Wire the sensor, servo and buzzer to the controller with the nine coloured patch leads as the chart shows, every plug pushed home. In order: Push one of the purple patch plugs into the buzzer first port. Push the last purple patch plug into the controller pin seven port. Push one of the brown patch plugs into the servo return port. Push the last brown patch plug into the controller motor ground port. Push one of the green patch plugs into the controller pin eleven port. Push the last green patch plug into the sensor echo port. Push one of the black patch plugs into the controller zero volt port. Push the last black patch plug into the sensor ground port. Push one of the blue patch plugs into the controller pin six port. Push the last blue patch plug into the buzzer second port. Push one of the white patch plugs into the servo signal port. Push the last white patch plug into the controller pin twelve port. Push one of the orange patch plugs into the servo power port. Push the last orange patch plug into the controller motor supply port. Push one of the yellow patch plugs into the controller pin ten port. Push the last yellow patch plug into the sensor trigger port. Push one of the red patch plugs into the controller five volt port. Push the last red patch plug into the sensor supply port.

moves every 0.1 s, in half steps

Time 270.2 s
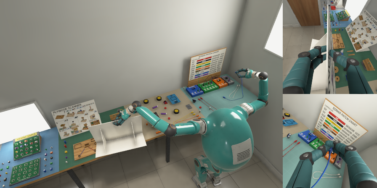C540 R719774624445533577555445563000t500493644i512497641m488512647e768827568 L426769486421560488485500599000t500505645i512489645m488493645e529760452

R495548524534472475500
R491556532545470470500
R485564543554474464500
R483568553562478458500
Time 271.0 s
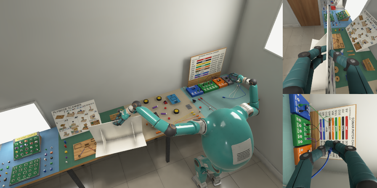C540 R712800645442524578483403517000t500493645i512496641m488511646e756851564 L426769486421560488485500599000t500505645i512489645m488493645e529760452

R473554565510508418500e527440527
R471556567500506416500e526418544
R471556567490504417500e521396559
R474558567481502420500e495394575
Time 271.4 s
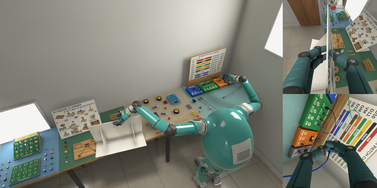C540 R706813659468551580431430517000t500493645i512496641m488511646e761835572 L426769486421560488485500599000t500505645i512489645m488493645e529760452

R476554563474500426500e469400585
R479552557468500432500e446418587
R482562557464500433500e421442588
R480570558462500437500e401464581
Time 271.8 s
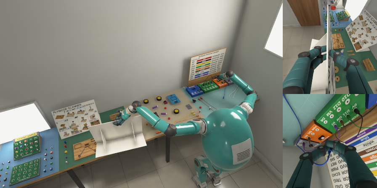C540 R702827672502577564406480527000t500493645i512496641m488511646e749818591 L426769486421560488485500599000t500505645i512490645m488493645e529760452

R482580543468500450500e411490559
R487580525479500468500
R497570511489500485500
R501550504
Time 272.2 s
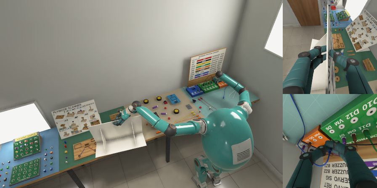C540 R699843679523584550404510527000t500493645i512496641m488511646e736819599 L426769486421560488485500599000t500505645i512489645m488493645e529760452

R503530500
R500512500
hold
R500500500
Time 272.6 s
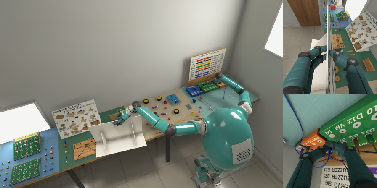C540 R700847679523584550404510527000t500493645i512496641m488511646e736821599 L426769486421560488485500599000t500505645i512489645m488493645e529760452

hold
R499504499496500496500
R494510500488500489500
R493512501486500491500
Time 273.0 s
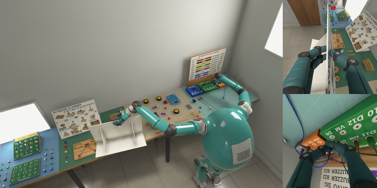C540 R699848678526585546405514527000t500493645i512496641m488511646e734820600 L427769486421560488485500599000t500505645i512489645m488493645e529760452

R496512501489500494500
R500512500493500495500
R500510500
R500508500
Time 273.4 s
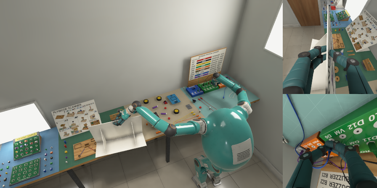C540 R699851679529586541405519526000t500493645i512496641m488511646e730820601 L426769486421560488485500599000t500505645i512489645m488493645e529760452

R500508500
hold
hold
R501512501
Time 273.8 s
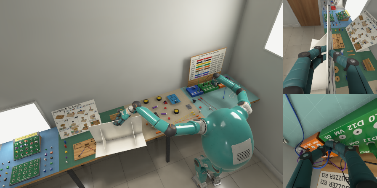C540 R698851678529586542405519526000t500492645i512496641m488511646e730820601 L426769486421560488485500599000t500505645i512490645m488493645e529760452

R503520500
R503528500
R503528500
R503534500
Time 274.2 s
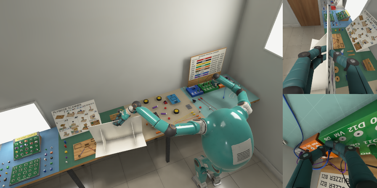C540 R699853678529586543405518526000t500492645i512496641m488511646e731821601 L426769486421561488485500599000t500505645i512489645m488493645e529760452

R503538500
Rt500530480m500473487
R504530499
hold
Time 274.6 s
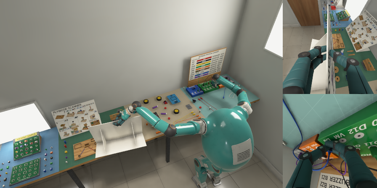C540 R699855678529585543405518526000t500493644i512496641m488512646e731822600 L426769486421561488485500599000t500505645i512490645m488493645e529760452

R503528500
hold
hold
R500520500
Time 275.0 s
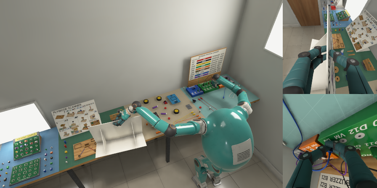C540 R699855678528585543405518526000t500494643i512496641m488512646e731822600 L426769486421561488485500599000t500505645i512490645m488493645e529760452

R500512500
hold
hold
hold
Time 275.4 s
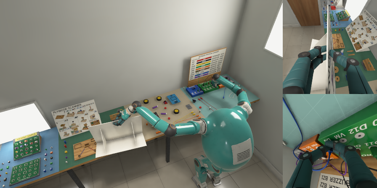C540 R699854678529586543405519526000t500494643i512496641m488513647e731822600 L426769486421560488485500599000t500505645i512489645m488493645e529760452

R500508500t500515492i500494497m500484494
R500502500t500499500i500499500m500499500
R500498500t500499500i500501500m500501500
R500496500t500498500i500503500m500503500
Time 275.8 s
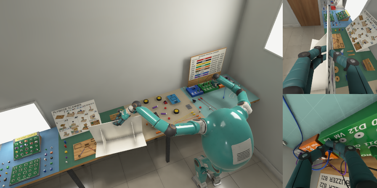C540 R699854678529586542405519526000t500491644i512497642m488514647e731822601 L426769486421560488485500599000t500505645i512489645m488493645e529760452

Rt500498500i500504500m500503500
R500494500t500495500i500512502m500505499
R496478493t500493501i500515504
R490462482503500503500t500494501i500514504m500502499
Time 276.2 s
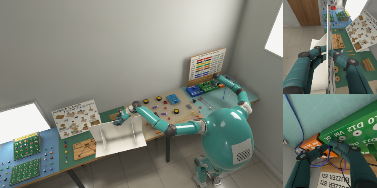C540 R698852678529586542405519526008t500487644i512506643m488518647e731821601 L426769486421560488485500599000t500505645i512489645m488493645e529760452

R483454467516500521500t500496501i500510503m500499500
R482456454526500538500t500497501i500506502
R501468453526498547500e599500443
R523482460523494549500t500499500e620476424
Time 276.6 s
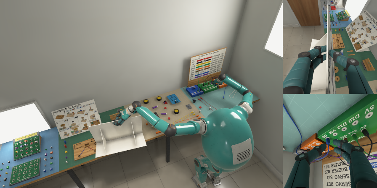C540 R696842669504582557404487525017t500482646i512516646m488517647e744821593 L426769486421560488485500599000t500505645i512490645m488493645e529760452

R532488463520490549500i500501500e624458407
R533490459512486546500e610438403
R533488456499484541500i500501500e587444408
R533490454490482539500
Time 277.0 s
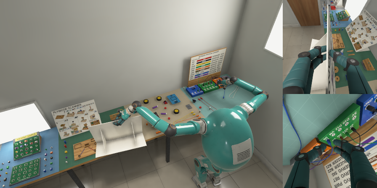C540 R702839660473575561411456515018t500482645i512517646m488517647e767810574 L426769486421560488485499599000t500505645i512490645m488493645e529760452

R536488456488480538500
R527492449475478538500
R506496432453472540500
R480502424432468538500
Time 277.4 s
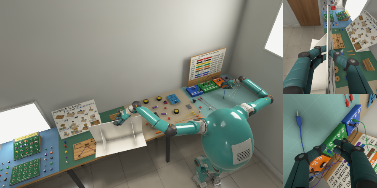C540 R704838646442574533426435515018t500482645i512517646m488517647e774814563 L427769486421560488485500599000t500505645i512489645m488493645e529760452

R454508428418470531500
R438516437411476521500
R431524444410482514500
R430528453416486509500
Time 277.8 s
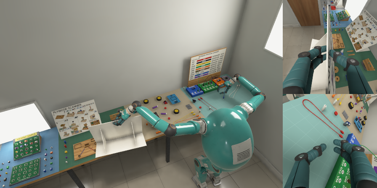C540 R691842632429566477432442545018t500482645i512517646m488517647e764816576 L426769486421560488485500599000t500505645i512489645m488493645e529760452

R435530461425490503500
R446528476441494497500
R461524490458498495500
R475518496475500496500
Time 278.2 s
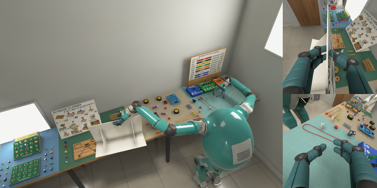C540 R680847627430552450430465562018t500482645i512517646m488517647e751825587 L426769486421560488485500599000t500505645i512489645m488493645e529760452

R490510498
hold
hold
hold
B500499500
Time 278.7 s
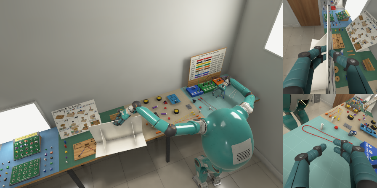C540 R679848626431551449429466562018t500482645i512517646m488517647e749826588 L426769486421560488485500599000t500505645i512489645m488493645e529760452

B500494500
B499487499
B499480499
B499474499
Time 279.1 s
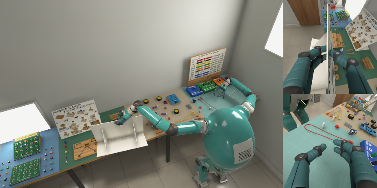C540 R684848628431552450429466562018t500482645i512517646m488517647e754826589 L431769488421561488485500599000t500505645i512490645m488493645e534760454

B498470498
B498468498
B498466498
B498466498
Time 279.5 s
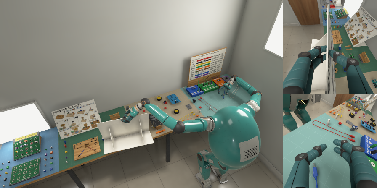C540 R696848631430551450430466563018t500482645i512517646m488517647e768826593 L443769492421560489485500599000t500505645i512489645m488493645e547760458

B498468498
B499472499
B499477499
B499482499
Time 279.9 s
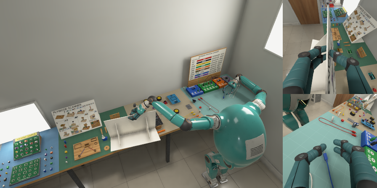C540 R711848635430551450430466563018t500482645i512517646m488517647e781826596 L457769498421560489486500599000t500505645i512489645m488493645e559760462

B499488499
hold
hold
hold
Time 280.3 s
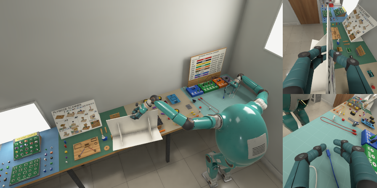C540 R715848636430551450430466563018t500482645i512517646m488517647e784826596 L460769499421560489486500599000t500505645i512489645m488493645e562760463

hold
hold
hold
hold
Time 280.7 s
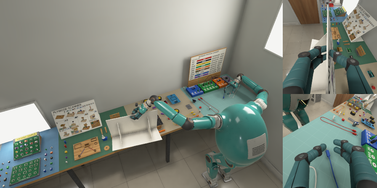C540 R714848636430551450430466563018t500482645i512517646m488517647e784826596 L460769499421560489486500599000t500505645i512489645m488493645e562760463

hold
R494518503500496500500
R488538505500492500500
R484548506500490500500
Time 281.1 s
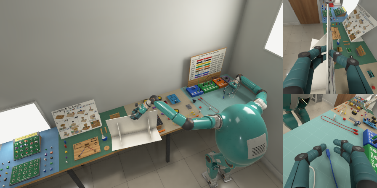C540 R713852636432551448428466561018t500482645i512517646m488517647e781828597 L460769499421560489486500599000t500505645i512490645m488493645e562760463

R486550505500490500500
R491546502
R496538501
R500528500
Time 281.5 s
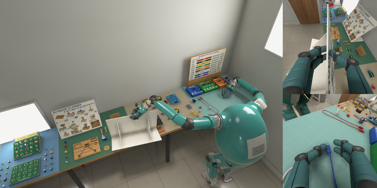C540 R711861637434551445426466558018t500482645i512517646m488517647e776832599 L459769499421560489486500599000t500505645i512490645m488493645e562760463

R500520500
hold
hold
hold
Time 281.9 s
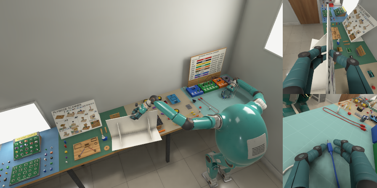C540 R711864637434551445426466558018t500482645i512517646m488517647e776833599 L459769499421560489486500599000t500505645i512490645m488493645e562760463

Rt500504500i500495500m500495500
hold
Rt500504500m500495500
Rt500504500i500495500m500494500
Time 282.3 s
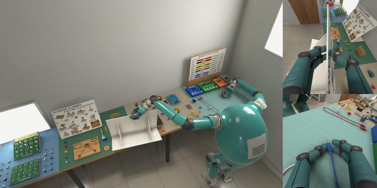C540 R711864637434551445426466558010t500486645i512513646m488513647e776833599 L460769499421560489486500599000t500505645i512490645m488493645e562760463

Rt500505500i500495500m500494500
Rt500499500i500495500m500500499
Rt500499500i500495500
Ri500495500
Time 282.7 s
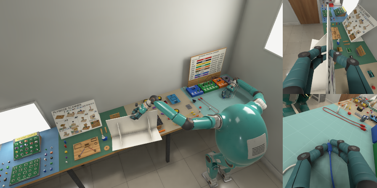C540 R711864637434551445426466558007t500486646i512508647m488512647e776833599 L460769499421560489486500599000t500505645i512490645m488493645e562760463

Rt500514494i500492496m500488496
Rt500526487i500484491m500478491
Rt500533479i500479486m500471486
Rt500529482i500484490m500471485
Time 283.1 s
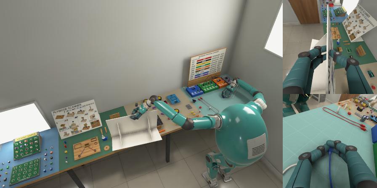C540 R711864637434551445426466558000t500493644i512498642m488512647e776833599 L460769499421560489486500599000t500505645i512489645m488493645e562760463

R501488501t500526483m500469484
R501468501t500525484m500468483
R500442500504498502500
R501418499510498502500
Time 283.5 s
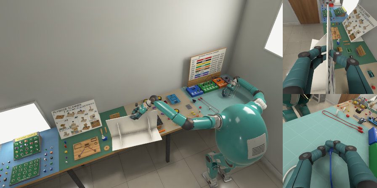C540 R711857637434552446426465557000t500493643i512497641m488513647e777830599 L460769499421560489486500599000t500505645i512489645m488493645e562760463

R506400500525498501500e533446500
R507386502545494502500
R507378507564490502500
R505378517578484500500
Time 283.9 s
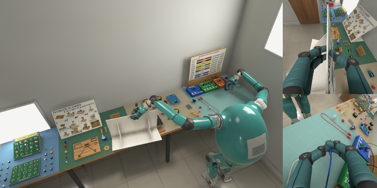C540 R712834638436566461424449540000t500493643i512497641m488512647e784818598 L460769499421560489486500599000t500505645i512489645m488493645e562760463

R500382530584478494500t500525485m500468482
R495390539583476487500
R492392551583474481500
R489398559579470474500
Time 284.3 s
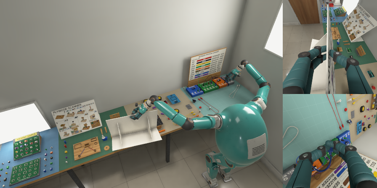C540 R712809647447585499416447490000t500493643i512497641m488512647e783803602 L460769499421560489486500599000t500505645i512489645m488493645e562760463

R485404564575468470500e455430530
R482408570571464465500e456424523
R482416578563462465500t500524485m500467481e446434524
R480424585555458466500
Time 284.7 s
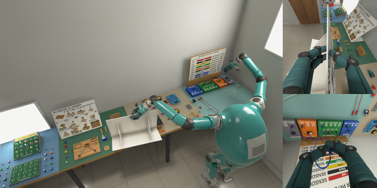C540 R709789663464587533416485448000t500493643i512497641m488512647e772788608 L459769499421561489486500599000t500505645i512489645m488493645e562760463

R475446595542456475500
R471484605526454484500
R472526601513452494500
R480570583504452499500
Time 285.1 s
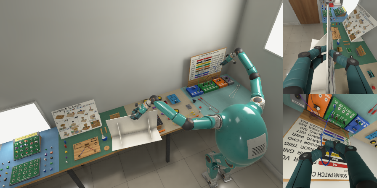C540 R703784684462584539439509421000t500493643i512497641m488512647e757782614 L459769499421560489486500599000t500505645i512489645m488493645e562760463

R507596564503460500500
R545600543501474501500
R575594532501488501500
R588584523501500501500
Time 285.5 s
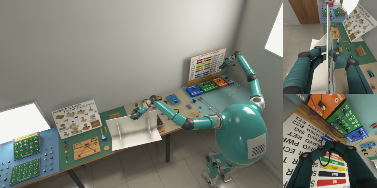C540 R711803695455584530458510410000t500493643i512497641m488512647e757791615 L459769499421560489486500599000t500505645i512489645m488493645e562760463

R594580520500510500500t500524486m500466480
R595572516500518500500
R598572513500524500500
R599572511500526500500
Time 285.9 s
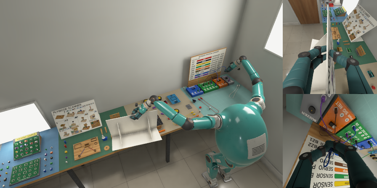C540 R729818698458584535449510414000t500493644i512497641m488512647e770800610 L459769499421561489486500599000t500505645i512489645m488493645e562760463

R594572509500528500500
R592574506500532500500
R578574500500534500500
R558574493500536500500
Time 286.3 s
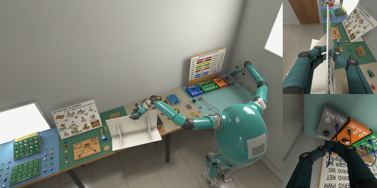C540 R751836699468584544429510430000t500493644i512497641m488512647e781807603 L460769499421560489486500599000t500505645i512489645m488493645e562760463

R533564492500532500500
R513552494500524500500
R503532497500514500500
R500516500t500524486m500466479
